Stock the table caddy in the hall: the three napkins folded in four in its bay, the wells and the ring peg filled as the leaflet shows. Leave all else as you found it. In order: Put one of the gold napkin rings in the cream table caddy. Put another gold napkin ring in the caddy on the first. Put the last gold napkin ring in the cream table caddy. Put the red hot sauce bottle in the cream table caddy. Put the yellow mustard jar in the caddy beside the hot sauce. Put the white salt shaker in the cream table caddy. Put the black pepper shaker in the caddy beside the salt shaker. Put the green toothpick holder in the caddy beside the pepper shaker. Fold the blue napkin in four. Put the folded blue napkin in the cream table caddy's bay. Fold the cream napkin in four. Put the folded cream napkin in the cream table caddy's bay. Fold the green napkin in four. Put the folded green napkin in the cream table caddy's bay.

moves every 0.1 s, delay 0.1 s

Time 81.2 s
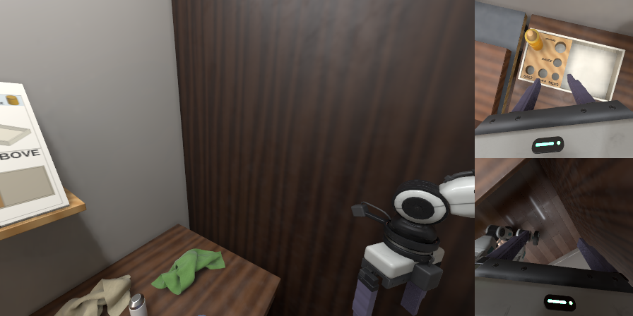C514 R575603311500600500596500527128e616503258 L325598181467594507521500598070e404567138 E486514

R498500502 L498500521501503500500 B500500519
L497500522501503500500 B500500519
R498500501500499500500 L497500523500504500500 B500500520
R498500501 L498500524500504500500e487499509 B500500521
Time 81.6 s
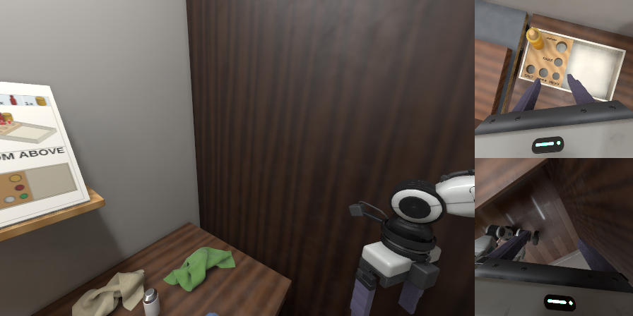C514 R575603311500600500596500527128e616503258 L324598190467594509525499597070e400566141 E486514

L499500525500504500500e487501510 B500500522
R499500501 L499500526500504500500 B500500522
L499500527500505500500 B500500523
R499500500 L500500528500505500500 B500500523
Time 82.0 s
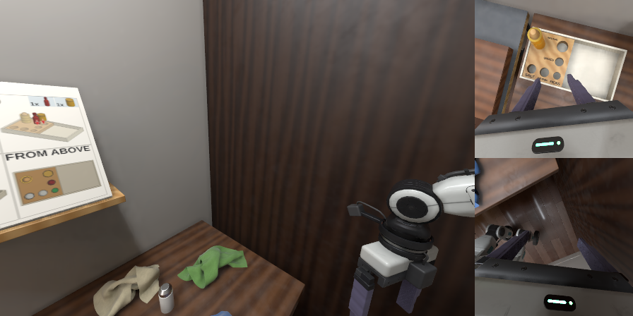C514 R574604312500600500596500528128e615503260 L324599202468594511532500595070e393565145 E486514

R499500500 L500500528500504500500 B500500524
R499500501 L500500529501505500500e486498513 B500500524
R499500501 L501500530501505500500e486499514 B500500524
L502500530500505500500e485496515 B500500524
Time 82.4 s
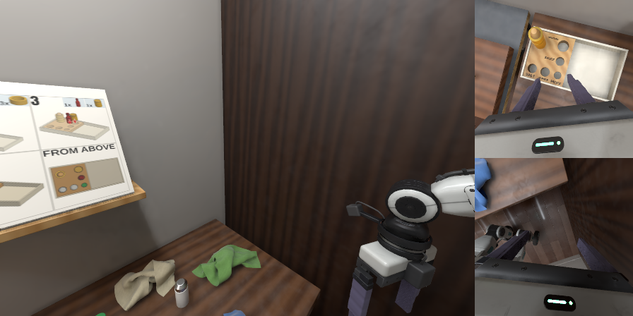C514 R574604312500600500596500528128e615503259 L324599214469594513538500592070e388563150 E486514

L503500530500505500500e487495513 B500500524
L503500530500505500500e487495514 B500500524
L503500530500505500500 B500500524
L504500530501505500500 B500500524
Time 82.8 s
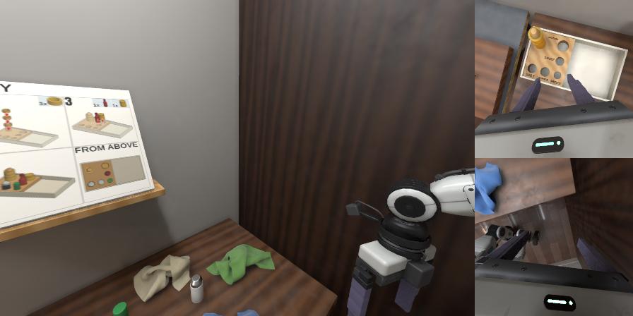C514 R574603312500600500596500528128e615503260 L325598229470594515546500589070e380560157 E486514

L505500530501505500500 B500500523
L505500529500504500500 B500500523
R501500500 L505500529500504500500 B500500523
L506500528500505500500 B500500522
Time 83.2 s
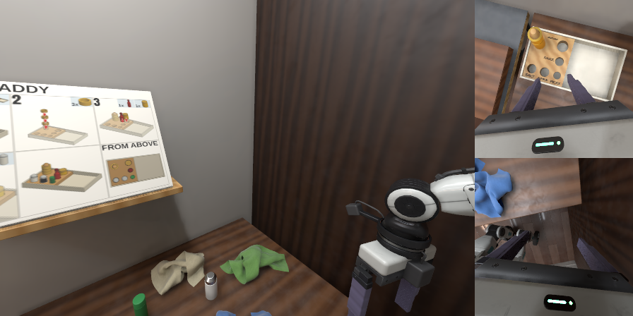C514 R574603312500600500596499528128e615503259 L327598240471594518551500586070e376557163 E486514

R501500499 L506500527500505500500 B500500521
L507500527501505500500 B500500521
R501500499 L507500526501504500500 B500500520
L507500525500504500500 B500500519
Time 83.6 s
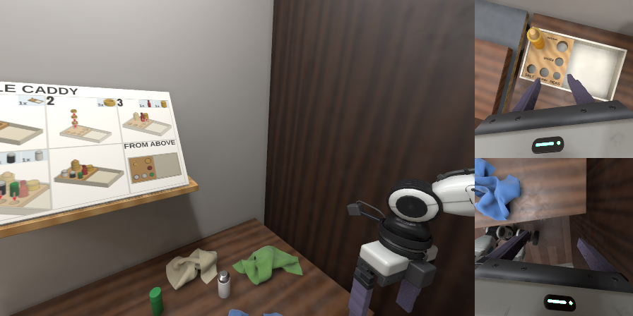C514 R574603312500600500596500528128e616503258 L330598253473594520558500582070e372554171 E486514

R501500499 L507499525500504500500 B500500518
R502500499 L507499523500504500500 B500500517
R502500499500501500500 L508500521500504500500 B500500516
R501500499 L507500520500504500500 B500500516
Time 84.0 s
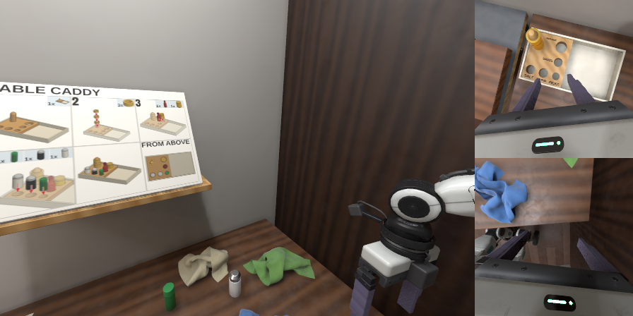C514 R575603311500600500596500528128e616503258 L333598264474594521562500578070e369551178 E486514

R501500499 L507500519501503500500 B500500515
R502500499 L507500518501503500500 B500500513
R503500499 L507500517500503500500 B500500511
R503500499500501500500 L506500516500503500500 B500500510
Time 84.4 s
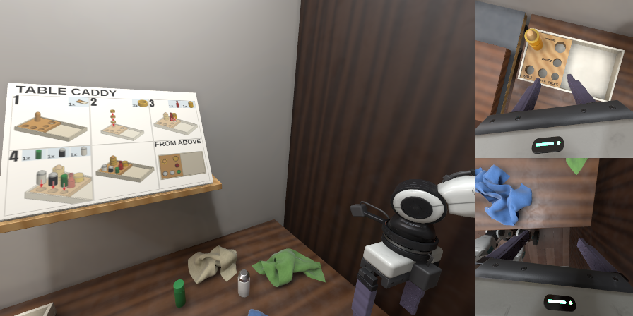C514 R575603311500600500596500527128e617503257 L336598272475594523566499575070e367550184 E486514

R502500498 L505500515 B500500509
R501500498 L505500512500502500500 B500500508
R502500499 L505499510500502500500 B500500506
R502500499500501500500 L504499509500502500500 B500500505
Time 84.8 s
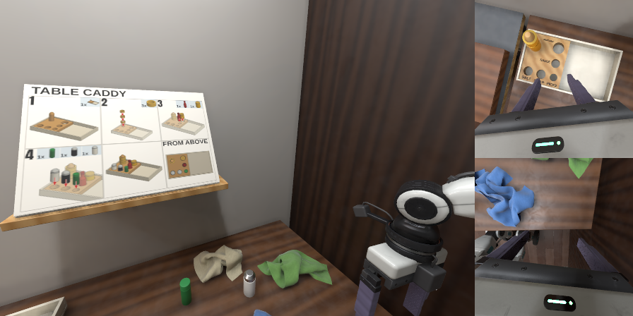C514 R576603310500600500597499526128e617503256 L339598278476594523569500572070e366549189 E486514

R502500498 L503500508 B500500504
R502500498 L502501506500501500500
R502500498 L502500504
R502500499500501500500 L502500503
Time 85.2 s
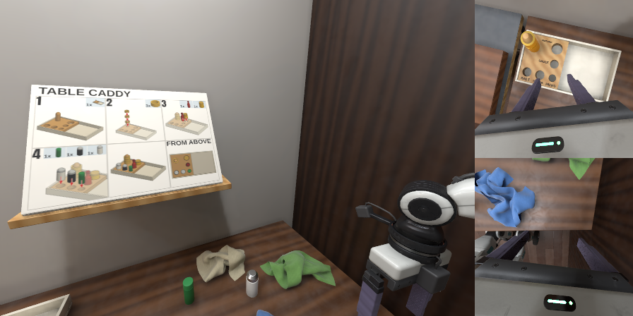C514 R577603309500600500597499525128e618504255 L340598282477594524571500571070e365548193 E486514

R502500499 L502500502
L501500501500501500500
hold
hold
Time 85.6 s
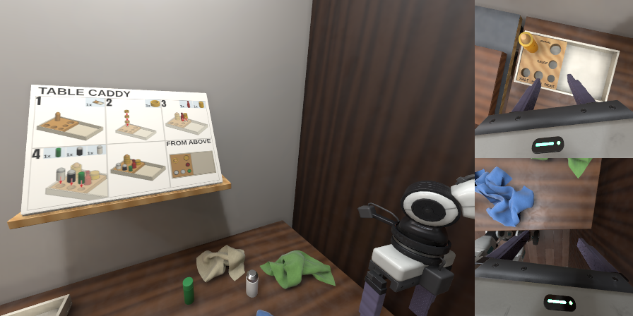C514 R578603309500600500597500524128e618504254 L341598283477594524571500570070e365548193 E486514

L500500500 E501502
E510518
E524548
E540580
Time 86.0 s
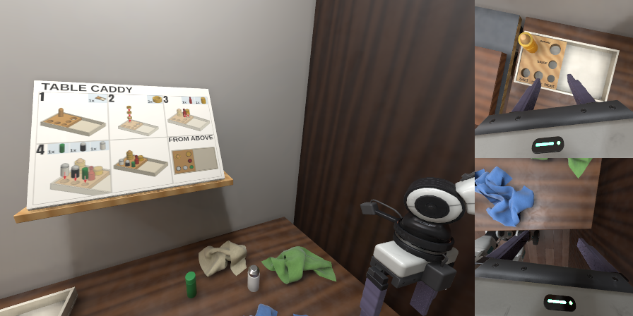C517 R580602307500600500598500522128e619503251 L343597286477594525573500568070e364547196 E487517

E551602
E552605
E544588
E528555
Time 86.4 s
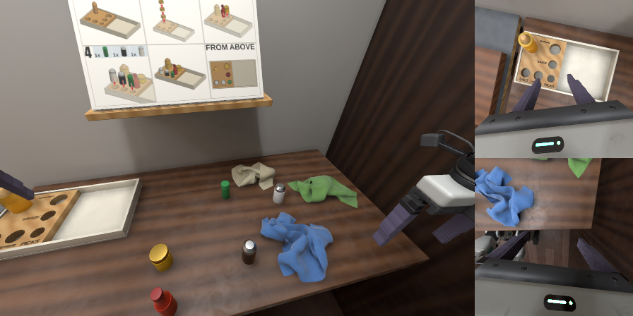C541 R595591291501600500600499501128e622491228 L359586320483594529586500552070e362536227 E499541

hold
hold
hold
hold
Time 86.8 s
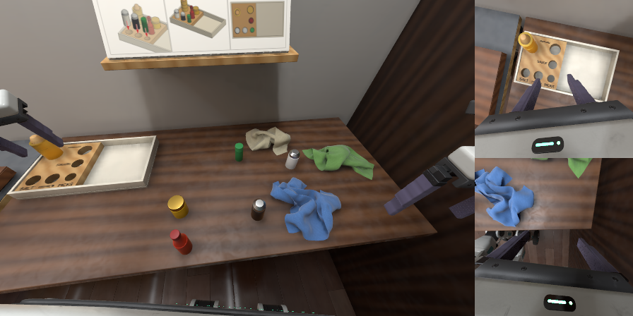C549 R600588286501600500600499494128e622488221 L366583331485594530589500545070e362532239 E503549

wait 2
L506501497499500500500
L513501494
L522502489498501499500
L530503485496501498500
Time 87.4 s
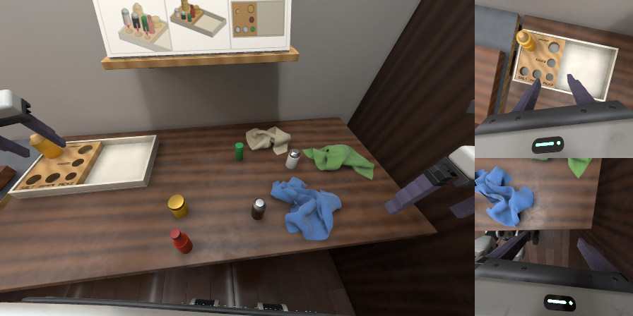C549 R600588286501600500600499494128e622488221 L369583330485594529589500545070e362532238 E503549

L536504482496501498500
L539505481496502498500
L539505480495501498500
L540504480495501497500
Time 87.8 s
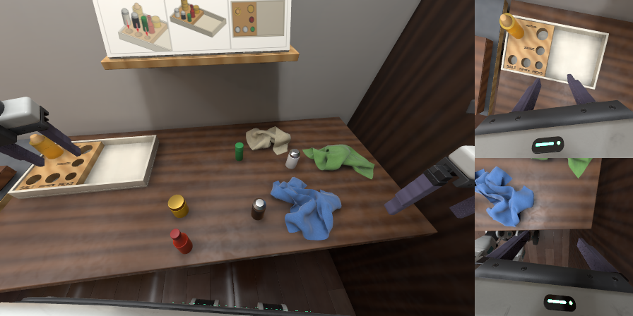C549 R600588286501600500600499494128e622488221 L384585323488596525590500544070e362532238 E503549

L540504481495502497500
L540504480495502498500
L540504481495501498500
L540505481495501497500
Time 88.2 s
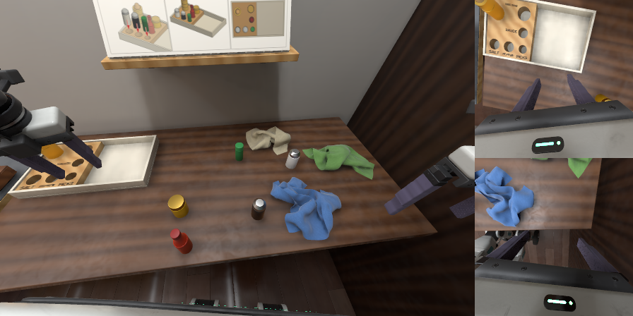C549 R600588286501600500600499494128e622488221 L402587314491598518591501542070e363532242 E503549

L540505480495501497500
L539504480495501497500e507494519
L539504480495502498500e507492521
L540504481495502498500
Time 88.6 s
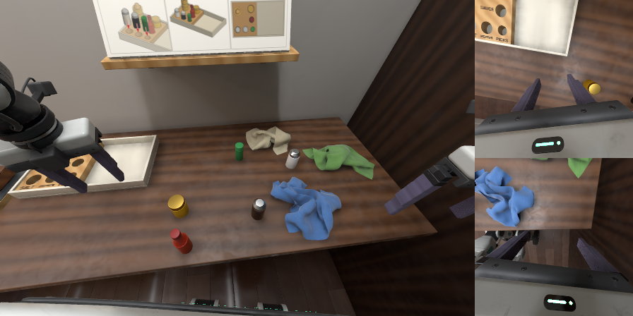C549 R600588286501600500600499494128e622488221 L419589305495599511591501541070e365530250 E503549

L540504480495501497500
L540504480496501497500
L539504480496501497500
L539505480496501498500
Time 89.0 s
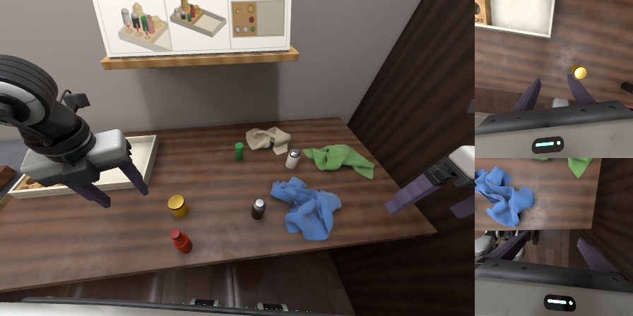C549 R600588286501600500600499494128e622488221 L437590296497600505592501538070e370528262 E503549

L538505479497501498500e522493530
L537506478
L534509478
L531512479
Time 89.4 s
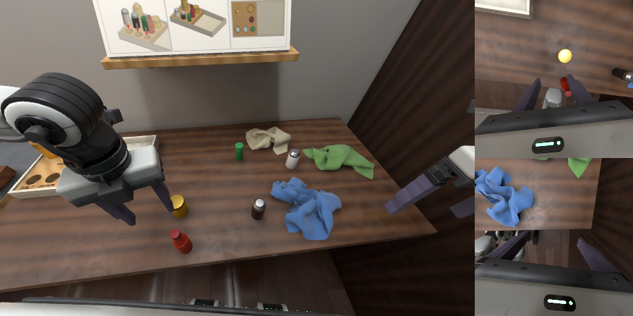C549 R600588286501600500600499494128e622488221 L454593286499600501593500538070e380525275 E503549

L523517484
L515520489
L508519495
L503514498
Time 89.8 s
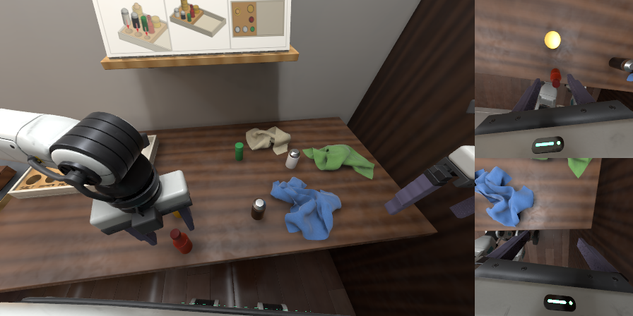C549 R600588286501600500600499494128e622488221 L464600279500600500593500538070e390528286 E503549

L500508499
L500502500
hold
hold
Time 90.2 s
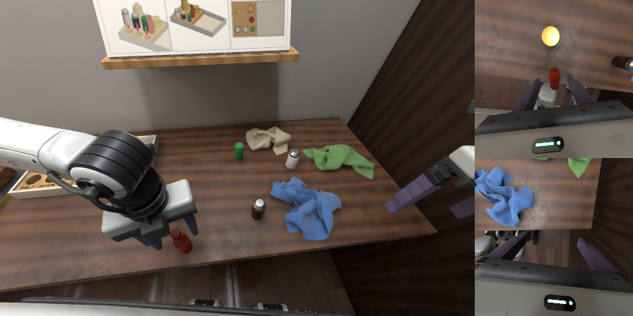C549 R600588286501600500600499494128e622488221 L465604278500600500593500537070e391530287 E503549

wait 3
L500503500
L500507500499500500500
L501513499
L501517498
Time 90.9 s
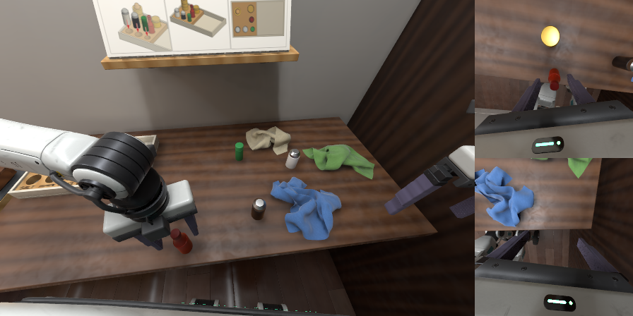C549 R600588286501600500600500494128e622488221 L465606278500600499593500537070e391532287 E503549

L500518499
L500518500e502507501
L501514500
L500508500
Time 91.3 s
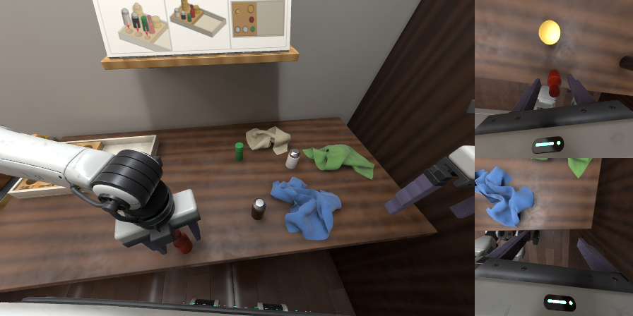C549 R600588286501600500600499494128e622488221 L465613278500600499593500537070e391535287 E503549

hold
L500501500
hold
hold
hold
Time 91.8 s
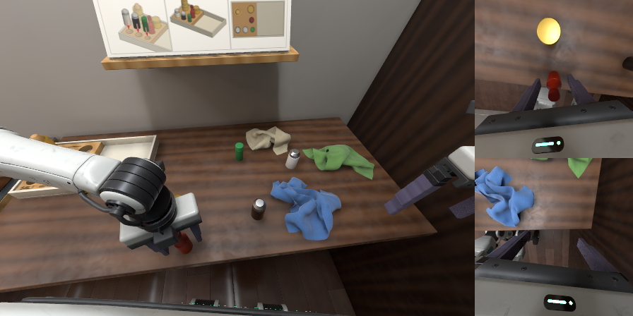C549 R600588286500600500600500494128e622488221 L465616278500600499593500537070e392536287 E503549

L500500499500500500460
L500500499500500500460
L500500500500500500460
hold
L500500500500500500473
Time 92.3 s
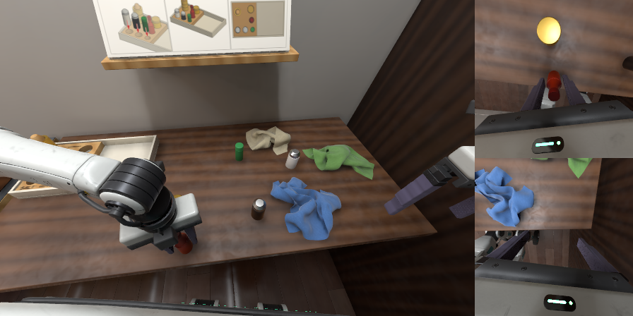C549 R600588286501600500600500494128e622488221 L465616278500600499593500537036e392537287 E503549

hold
hold
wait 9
L500494500
L499486500
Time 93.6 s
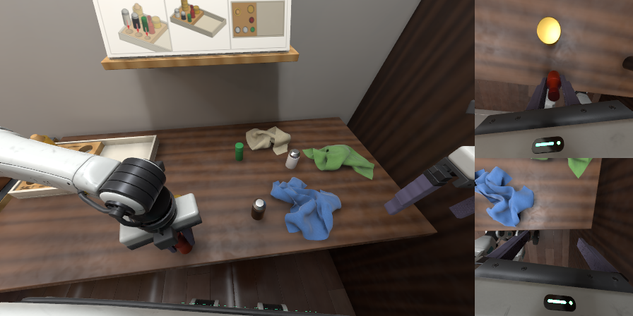C549 R600588286501600500600499494128e622488221 L465615278500600499593500537034e392536287 E503549

L498477501
L497470503
L490471505
L480477509500500501500
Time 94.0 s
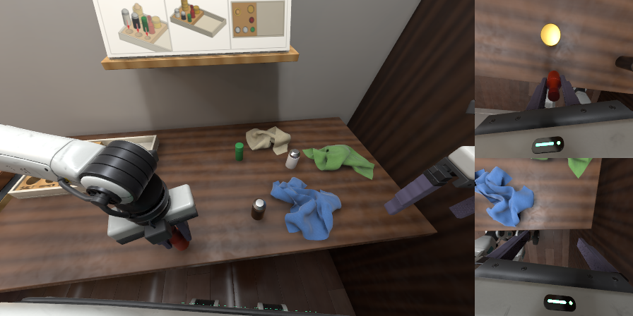C549 R600588286501600500600499494128e622488221 L465606278500600500593500537034e390532286 E503549

L471485513
L465491517
L463494519
L462495519
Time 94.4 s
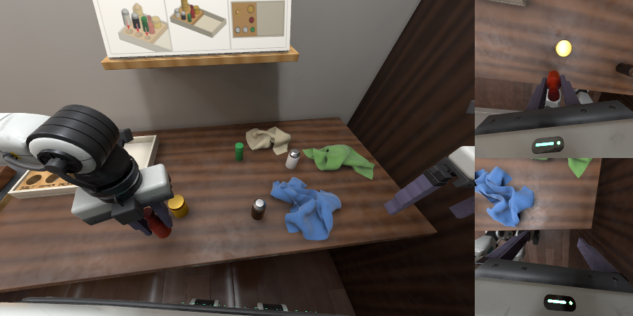C549 R600588286500600500600500494128e622488221 L451598285500600499593500537034e375529270 E503549

L461495519
L462496520501501501500
L463498521
L464499522
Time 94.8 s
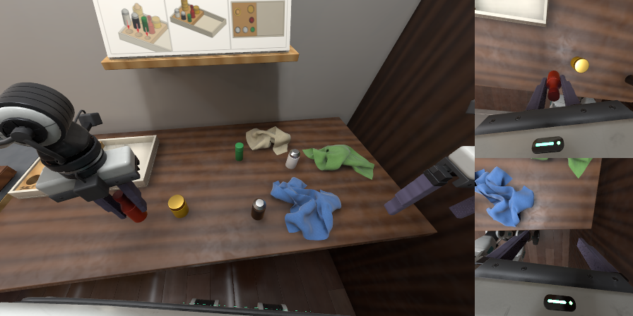C549 R600588286500600500600500494128e622488221 L436597293500600500593500537034e369531259 E503549

L464500524500501500500
L464500524
L464500524501501501500
L465501524501502501500
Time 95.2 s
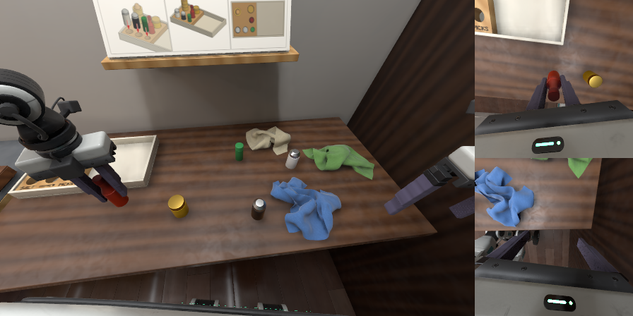C549 R600588286500600500600500494128e622488221 L420597303500600499593500536034e366532251 E503549

L465501525
L464500525e501497499
L464500524500501500500e501496502
L465500524
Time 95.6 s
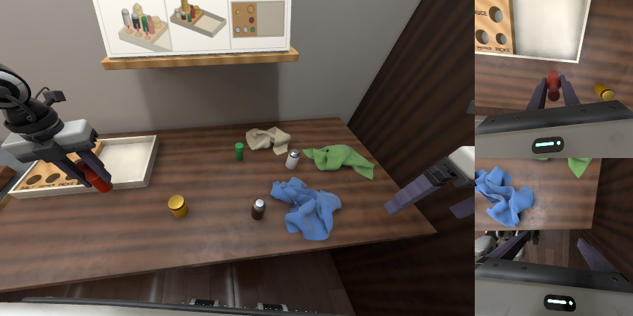C549 R600588286501600500600499494128e622488221 L404597314500600499594500534034e365532250 E503549

L465501524501501501500
L465501525
L465500525501502501500
L465500525
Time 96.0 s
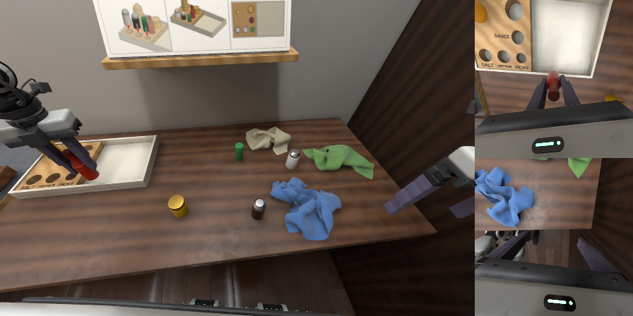C549 R600588286501600500600499494128e622488221 L388598325500600500595500532034e366532253 E503549

L465500525
L465501525501501501500
L465501524
L467502523501501501500
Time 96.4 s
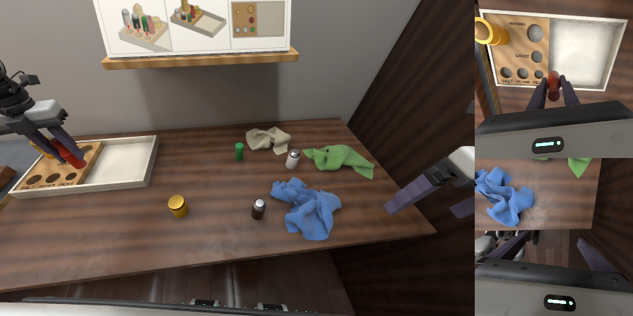C549 R600588286501600500600499494128e622488221 L370598337500600500595500530034e371532263 E503549

L473506520
L480511516500501501500
L488512509
L495511504
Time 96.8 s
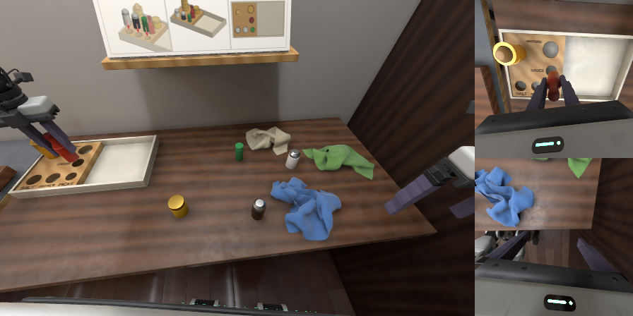C549 R600588286501600500600499494128e622488221 L360601344500600500596500529034e376533271 E503549

L499506502
hold
hold
hold
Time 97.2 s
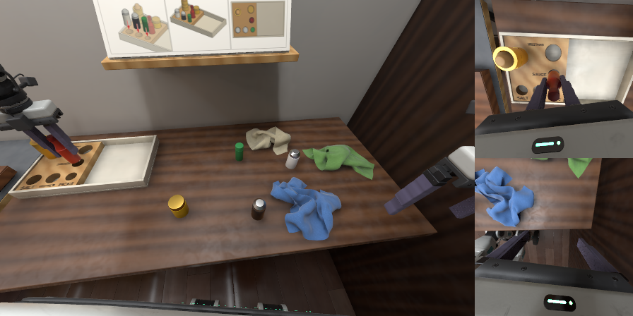C549 R600588286501600500600499494128e622488221 L359604345500600500596500529034e377534273 E503549

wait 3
L500500500
L500501500
L500502500
L500503499
L500504499
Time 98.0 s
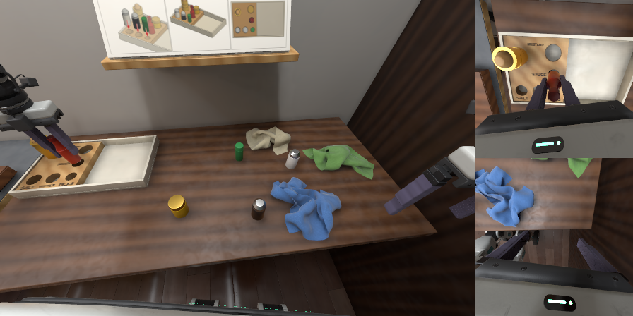C549 R600588286501600500600499494128e622488221 L359605345500600500596500529034e377534273 E503549

L500503499
L500502500501500499500
L500501500
L500500500500500500500
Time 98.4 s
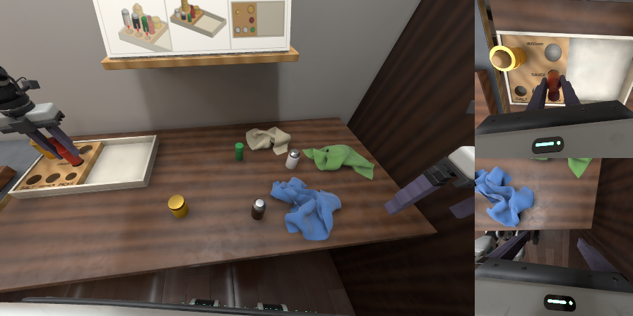C549 R600588286501600500600499494128e622488221 L359606345500600500596500529034e376535272 E503549

hold
hold
hold
L500500499
hold
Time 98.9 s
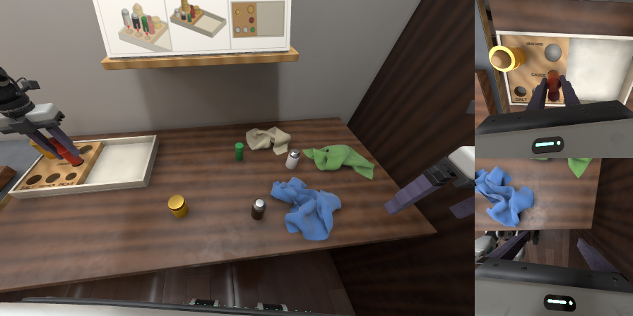C549 R600588286501600500600499494128e622488221 L359606345500600500596500529034e376535272 E503549

L499501500
L499503500
L500504500
L500504500
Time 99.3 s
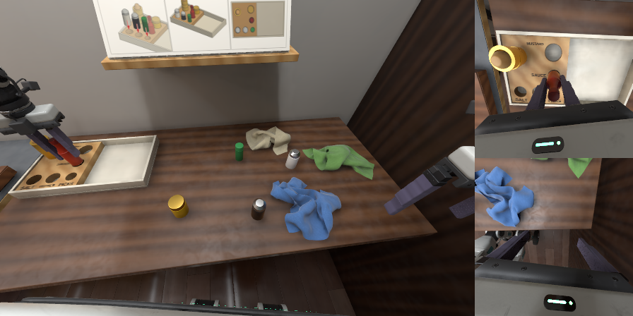C549 R600588286501600500600499494128e622488221 L359607345500600500596500529034e376535272 E503549

L500503500
L500503500
L500504500
L500504500
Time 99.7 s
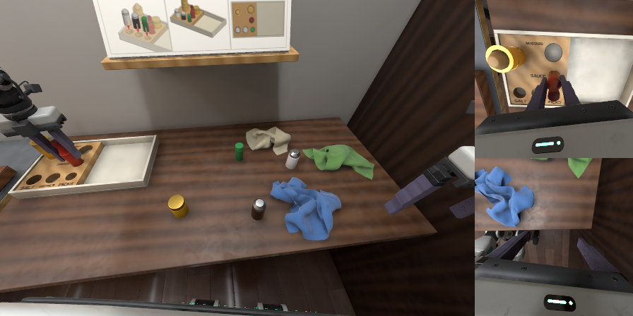C549 R600588286501600500600499494128e622488221 L359609345500600500596500529034e376536272 E503549

L500504500
L500504500
L500504500
L501503500
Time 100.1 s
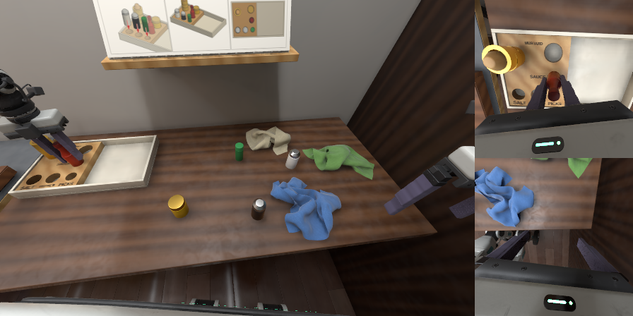C549 R600588286501600500600499494128e622488221 L358611345500600500596500529034e377537272 E503549

L501503500
L500504500
L500504500
L500504500
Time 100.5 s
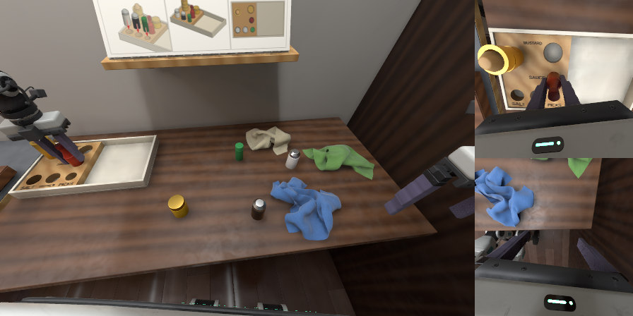C549 R600588286501600500600499494128e622488221 L359613345500600500596500529034e377537272 E503549

L500504500
L500500500
hold
hold
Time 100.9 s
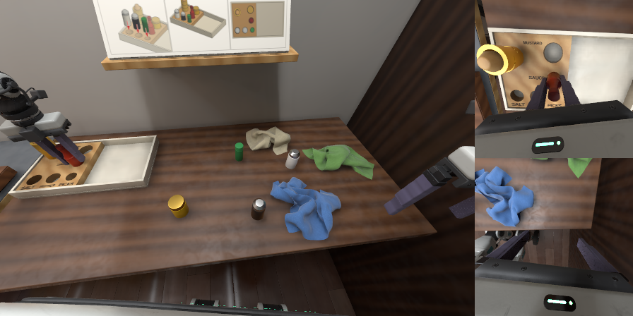C549 R600588286501600500600499494128e622488221 L359613345500600500596500529034e377537272 E503549

hold
hold
hold
L500500500500500500516
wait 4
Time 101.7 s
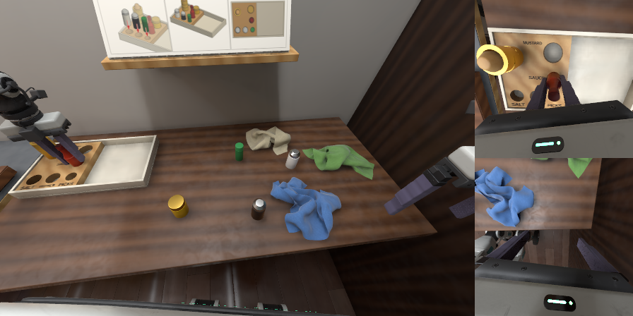C549 R600588286501600500600499494128e622488221 L359613345500600500596500529039e377537272 E503549

hold
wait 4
L500494500
L500486500
L500475500
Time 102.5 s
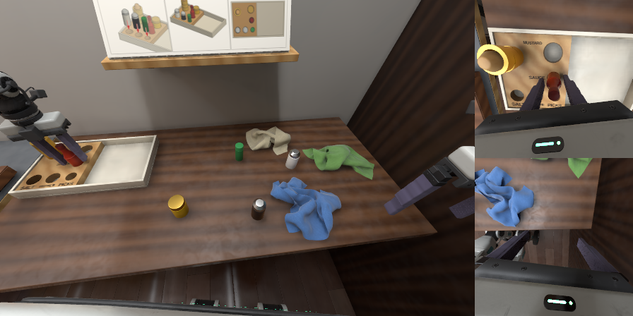C549 R600588286501600500600499494128e622488221 L359612345500600500596500529050e377537272 E503549

L500467499499500500510
L504464497
L509467494500501500521
L516477487501502501500
